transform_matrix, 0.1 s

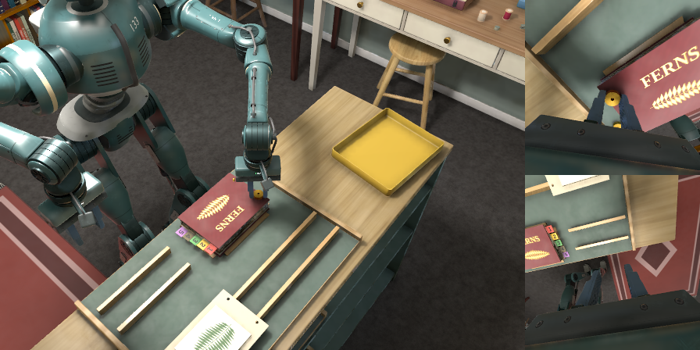R 465 -378 268, 0 1 -100, 1 -100 -1, 42. L 565 28 77, 0 0 -100, -74 -68 0, 25. Base. Camera 1084 -568 1085, -42 49 -76, 76 64 0
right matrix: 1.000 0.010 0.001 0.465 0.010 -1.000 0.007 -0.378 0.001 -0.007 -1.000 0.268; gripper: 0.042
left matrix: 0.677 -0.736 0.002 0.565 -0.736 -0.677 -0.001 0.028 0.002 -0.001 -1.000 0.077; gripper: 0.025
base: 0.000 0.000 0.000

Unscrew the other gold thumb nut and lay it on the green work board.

left matrix: 0.939 -0.345 -0.002 0.565 -0.345 -0.939 0.000 0.028 -0.002 0.001 -1.000 0.077; gripper: 0.000
